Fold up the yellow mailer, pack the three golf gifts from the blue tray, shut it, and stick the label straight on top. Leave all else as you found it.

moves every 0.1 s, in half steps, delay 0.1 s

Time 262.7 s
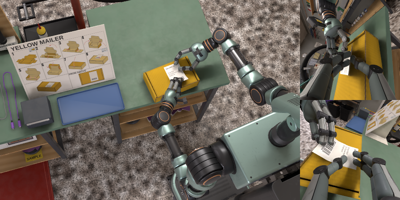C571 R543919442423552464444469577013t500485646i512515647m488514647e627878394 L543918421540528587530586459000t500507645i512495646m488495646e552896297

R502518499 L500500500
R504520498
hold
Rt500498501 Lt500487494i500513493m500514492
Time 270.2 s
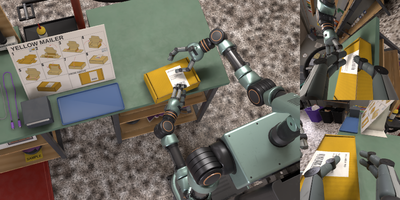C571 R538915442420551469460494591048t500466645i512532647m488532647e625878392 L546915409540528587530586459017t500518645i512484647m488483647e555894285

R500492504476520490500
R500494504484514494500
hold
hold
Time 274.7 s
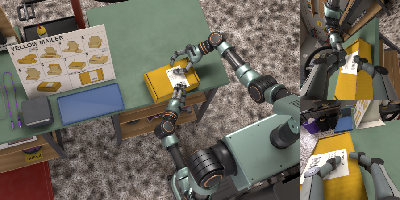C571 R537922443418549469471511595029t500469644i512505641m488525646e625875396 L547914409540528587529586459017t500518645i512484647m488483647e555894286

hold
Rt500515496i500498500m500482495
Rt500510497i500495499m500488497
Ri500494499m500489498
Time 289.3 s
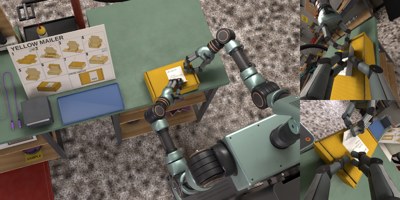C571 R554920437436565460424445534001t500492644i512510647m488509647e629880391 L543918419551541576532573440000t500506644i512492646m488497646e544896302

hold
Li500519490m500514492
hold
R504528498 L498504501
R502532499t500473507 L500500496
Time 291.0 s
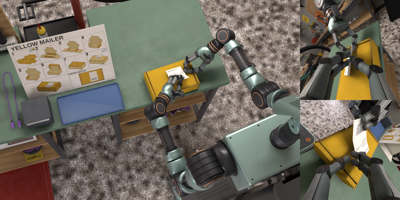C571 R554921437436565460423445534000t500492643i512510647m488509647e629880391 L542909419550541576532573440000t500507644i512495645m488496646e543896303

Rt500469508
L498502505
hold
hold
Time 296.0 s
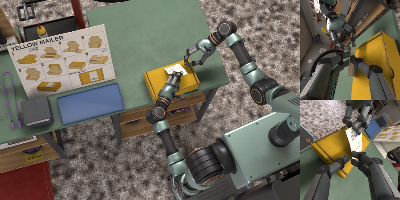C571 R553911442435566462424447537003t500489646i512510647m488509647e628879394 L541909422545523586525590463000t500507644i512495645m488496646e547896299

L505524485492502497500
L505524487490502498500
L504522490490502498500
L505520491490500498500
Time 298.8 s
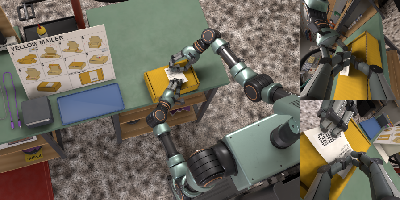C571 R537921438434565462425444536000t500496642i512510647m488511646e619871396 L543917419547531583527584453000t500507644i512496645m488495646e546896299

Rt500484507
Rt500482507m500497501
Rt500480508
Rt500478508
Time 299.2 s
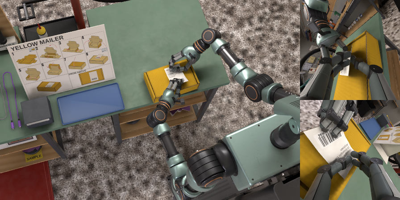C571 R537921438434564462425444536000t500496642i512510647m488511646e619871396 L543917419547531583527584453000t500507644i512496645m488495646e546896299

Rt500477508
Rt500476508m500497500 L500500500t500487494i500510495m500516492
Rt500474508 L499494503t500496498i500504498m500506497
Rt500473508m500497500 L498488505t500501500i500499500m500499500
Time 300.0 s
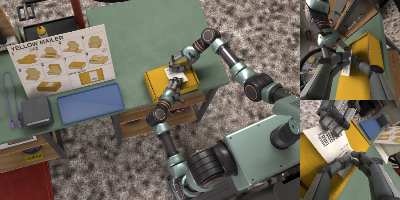C571 R537920438434565462425444536000t500494643i512510647m488510647e619871396 L542916419547531582528584453001t500510645i512493645m488492647e546896299

Rt500468508 L501498497t500510500i500492501
Rt500468508 L504498490t500509500i500494501
Rt500467508 L509498481t500506500
Rm500499500 L511496474
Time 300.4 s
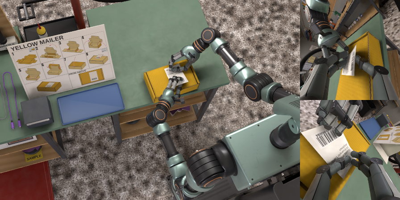C571 R537920438434565461425445536000t500493643i512510647m488509647e619871396 L542916418547531583527584453019t500520646i512485646m488484647e547896297

Rt500467508 L515494468t500502499
Rm500500499 L518494460t500501499
Rm500501500 L517494454t500500499
L513494458t500499499i500499500
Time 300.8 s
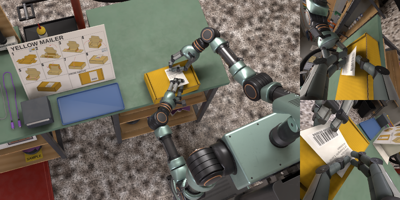C571 R536920438434565461425446537000t500492643i512510647m488509646e618871397 L545915414547531583528584453021t500522646i512484646m488484647e548895291

Rm500501500 L512496467t500498499
Rt500467508m500501500 L508498473t500497500
L502500488t500497500
L498502501
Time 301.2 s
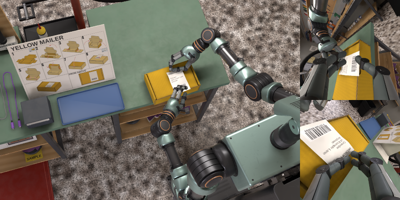C571 R537920438434565462425445536000t500492643i512510647m488510647e618870397 L547914406547531582528584453019t500520645i512483646m488484647e549894285

hold
Rt500466509 Lt500499500
hold
hold
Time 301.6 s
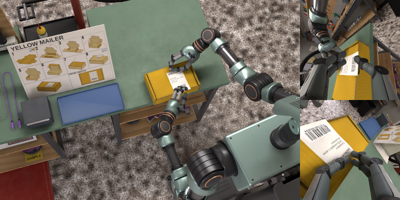C571 R537920438434565462425445536000t500493643i512510647m488510647e619871397 L547914406548531582528584453017t500518645i512483646m488484647e549894285

Rt500465508 L497504508
Rt500464508 L494504511
L492506512
hold
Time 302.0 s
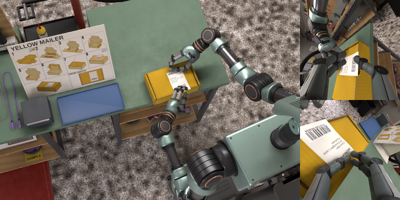C571 R537920438434565462425445536000t500493643i512510647m488510647e619871397 L547914407548531582528584453017t500518645i512483646m488484647e549894286

Rt500463508
hold
hold
R503540497t500462508 L488506507492500497500t500505500i500495500m500494500
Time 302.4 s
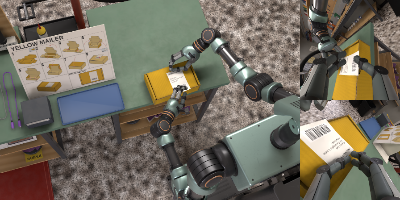C571 R537920438434565462425445536000t500493643i512510647m488510647e619871397 L547914407548531582528584453017t500518645i512483646m488484647e549894286

R503536497 L479510507484500494500t500508500i500492500m500492500
R505530496 L474518506477502492500
R505528496t500463507 L476526506472504490500
L480528508469504489500
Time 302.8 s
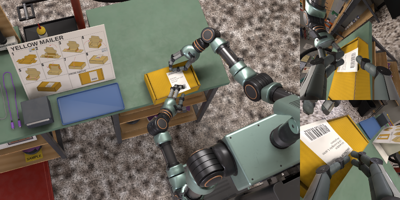C571 R536920439434565462425445536002t500491644i512510647m488510647e618871396 L543917407550538578531576443031t500525645i512476646m488477647e543895289

L483526511472502490500
Rt500466506 L487516516484502494500
L490508517
Rt500467506 L492502516498500501500
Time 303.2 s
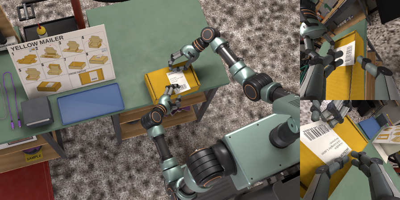C571 R536920439434565462425445536004t500489645i512510647m488510647e618871396 L540921409554547570534564431033t500526645i512476646m488476647e539895296

L495500515
Rt500469506 L496496510
L497494508
Rt500470506 L496492506
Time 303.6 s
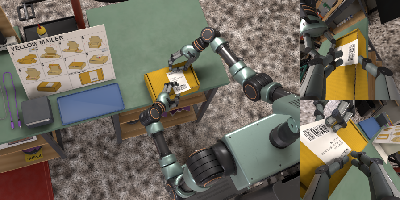C571 R536920439434565462425445536003t500489644i512510647m488510647e618871396 L539921411554547570534564431034t500527645i512475646m488476647e538895298

L498492505t500498500
Rt500471507 L498492505
L497492508t500497500
Rt500471507 L497492508503500501500t500496500
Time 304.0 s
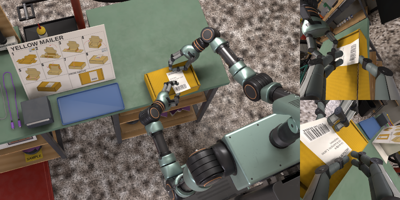C571 R536920439434565462425445536003t500490644i512510647m488510647e618871396 L539919412554547570534564431036t500528646i512475646m488476647e538895298

L497492508505500502500t500494499
Rt500472507 L497490508507498501500
L499492509508498503500
L500492511510498504500t500494498
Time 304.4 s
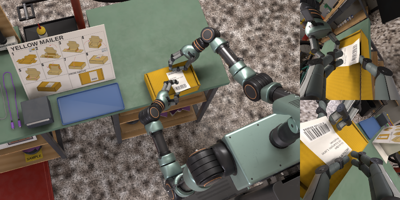C571 R536920439434565462425445536002t500490644i512510647m488510647e618871396 L538918413553546571533566433036t500529646i512475646m488476647e538895298

R508530492t500472507 L501494513510498504500t500493498
Rt500473507 L504496516510498502500
L508494518512498502500t500491498
L511496521t500489498
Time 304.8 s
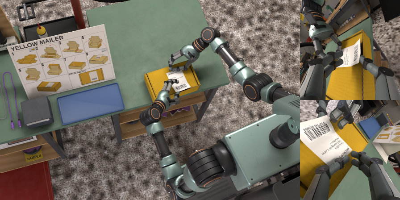C571 R536920439434566462425445536002t500490644i512510647m488510647e619871396 L539917413552543574532570436038t500531646i512475646m488476647e539895297

Rt500473507 L514496524t500488498
L516496524t500487498
L518496523t500486498
Lt500485497
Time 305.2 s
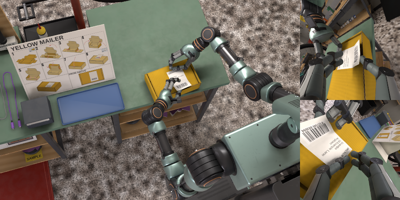C571 R537920440435566463424445536001t500492644i512510647m488510647e619871397 L541917415551543574531571437038t500530646i512475646m488476647e542896299

L507496517t500485497
Lt500497500
Lt500506502
Lt500508502
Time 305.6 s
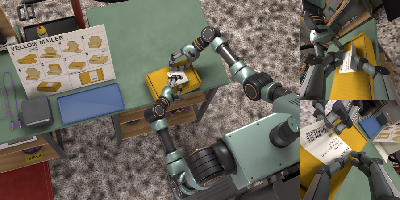C571 R537920440434565462425445536001t500491644i512510647m488510647e619871396 L543916418551541575532572439025t500518644i512475646m488476647e544896301

hold
L499500498
L500498494
L501498491t500501500
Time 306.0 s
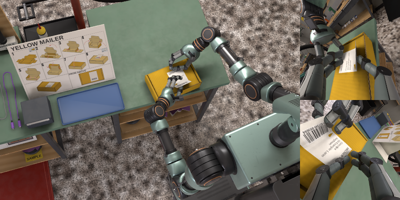C571 R537920440434566462425445536001t500491644i512510647m488510647e619871396 L542916417551541576532573439032t500525645i512475646m488476647e544896300

hold
hold
hold
L502500499501496502500t500495500i500504500m500506500
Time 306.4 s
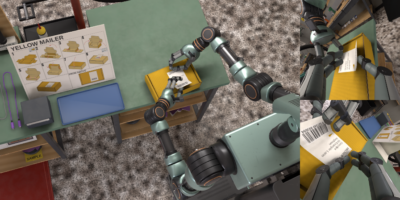C571 R537920440434566463425445536001t500491644i512510647m488510647e619871396 L543916416551541576532573439033t500526645i512475646m488476647e544896299

L504502500501492502500
L507504501500490500500t500495500i500504500m500506500
L507506501500490500500t500495500i500504500m500506500
L506508500500490500500t500495500i500504500m500506500
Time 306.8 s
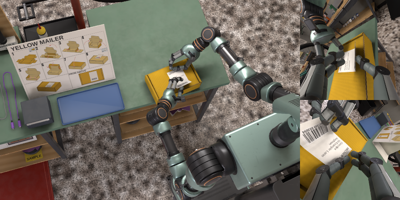C571 R537920440434566463425445536001t500492644i512510647m488510647e619871396 L544917416546541578535573441023t500520645i512479646m488482647e549896298

L506506500500492500500t500495500i500504500m500506500
L506506500500494500500t500495500i500504500m500506500
L504506498500496500500t500495500i500504500m500506500
L503506497t500495500i500504500m500506499
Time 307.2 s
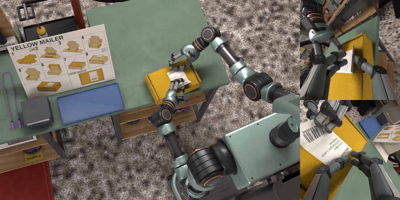C571 R537920440434566463425445536001t500492644i512510647m488510647e619871396 L545918416542541581538573443011t500514645i512484646m488489647e553896297

L503504497t500495500i500504500m500506499
L502506495t500495500i500504500m500505500
L502506495t500495500i500504500
Lt500496500i500505500m500501500
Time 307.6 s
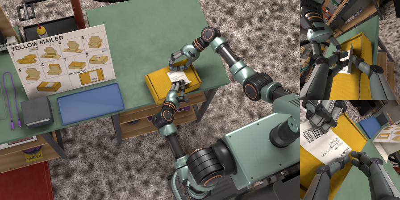C571 R537920440434566463425445536001t500491644i512510647m488510647e619871396 L546919416542541581538573443001t500509646i512488646m488494647e554896296

L499504498i500505500m500501499
Lt500499500i500505500
L500502500t500494497i500503498m500507497
Lt500486493i500508496m500514494
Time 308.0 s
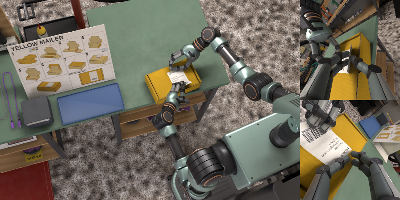C571 R537920440434566463425445536001t500492644i512510647m488510647e619871396 L546920415542541581538573443000t500507646i512492647m488492647e554896295

Lt500478488i500513493m500519491
Lt500478487i500515492m500520490
hold
Lm500520490
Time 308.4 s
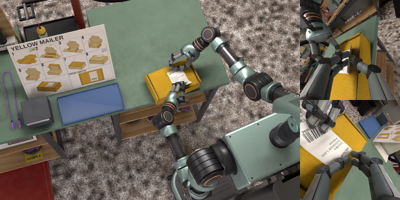C571 R537920440434566462425445536001t500492644i512510647m488510647e619871396 L546920415542541581538573443000t500505645i512493646m488493647e554896296

hold
hold
Rt500472507
L498500501
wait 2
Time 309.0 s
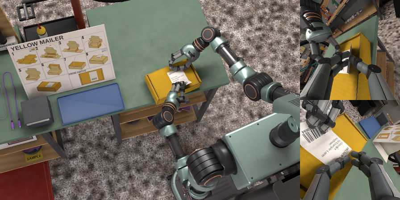C571 R537920440434566463425445536001t500492644i512510647m488510647e619871396 L546920415542541581538573443000t500505645i512493646m488494647e554896296

L498494501
L498488501
L499482503
L497478503
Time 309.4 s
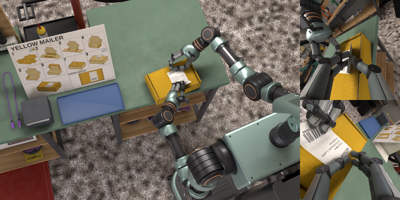C571 R537920440435566462424445536001t500492644i512510647m488510647e619871396 L546918416542542581538573443000t500505645i512492646m488495647e554896296

L495478504
R504526488 L497484508
R504518488 L495484509
R504508488 L495486509
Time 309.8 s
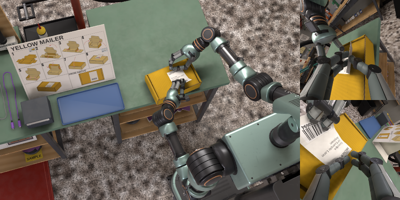C571 R537920440435566463424445536002t500491644i512510647m488510647e619871396 L545914417542541581538573443000t500505645i512492646m488495647e553896297

R507498491t500472507 L496492506
R512490493 L497496503500498500500
R527484502t500479505 Li500517492m500518491
R539480510t500485503
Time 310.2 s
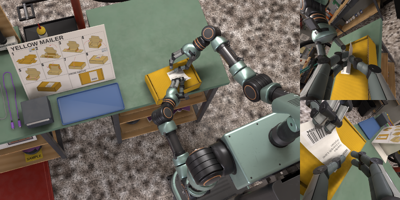C571 R538916440435566462424446537018t500475650i512510647m488510647e619873395 L545913418542541581539573443000t500505645i512492646m488495647e553896298

R543480510499498498500t500493501 L499496503
R541482509500494500500t500502499 L499490503
R540482507500492500500t500516497 L501482502
R538482503500492500500t500519496 L500478500503500501500
